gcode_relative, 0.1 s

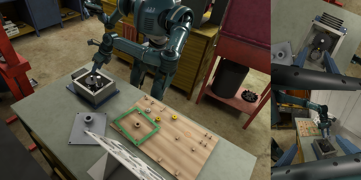R 307 -213 347, 26 93 -25, 90 -14 41, 110. L 489 38 187, 32 -30 -90, -89 -42 -18, 46. Base. Camera 869 782 800, -49 -54 -69, -76 65 3

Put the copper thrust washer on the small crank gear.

T2 G91 G1 X-6.3 Y22.7 Z-1.7 A0.0 B-2.5 C2.8 S46.2
